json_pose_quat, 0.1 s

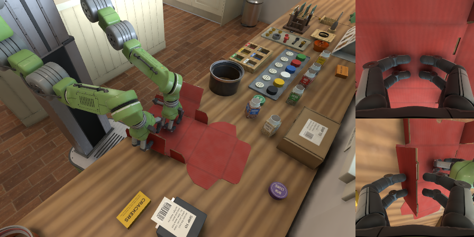R 527 -121 108, 1 32 -95, 2 95 32, 30, tips 18 -23 130, 18 23 131, -18 23 131, -18 -23 131. L 533 34 -2, 1 0 -100, 3 100 1, 16, tips 18 17 128, 18 -15 128, -18 -16 128, -18 16 128. Base. Camera 813 -455 727, -29 57 -77, 89 46 0
{"right": {"position": [0.527, -0.121, 0.108], "rotation": [0.002, 0.010, 0.987, 0.160], "gripper": 0.030, "thumb": [0.018, -0.023, 0.130], "index": [0.018, 0.023, 0.131], "middle": [-0.018, 0.023, 0.131], "ring": [-0.018, -0.023, 0.131]}, "left": {"position": [0.533, 0.034, -0.002], "rotation": [0.004, 0.015, 1.000, 0.003], "gripper": 0.016, "thumb": [0.018, 0.017, 0.128], "index": [0.018, -0.015, 0.128], "middle": [-0.018, -0.016, 0.128], "ring": [-0.018, 0.016, 0.128]}, "base": [0.000, 0.000, 0.000]}

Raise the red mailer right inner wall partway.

{"right": {"position": [0.528, -0.101, 0.112], "rotation": [0.001, 0.009, 0.987, 0.163], "gripper": 0.029, "ring": [-0.018, -0.022, 0.130]}, "left": {"position": [0.530, 0.035, -0.011], "rotation": [0.000, 0.015, 1.000, 0.002], "gripper": 0.021, "thumb": [0.018, 0.019, 0.131], "index": [0.018, -0.018, 0.130], "middle": [-0.018, -0.018, 0.131], "ring": [-0.018, 0.019, 0.130]}}
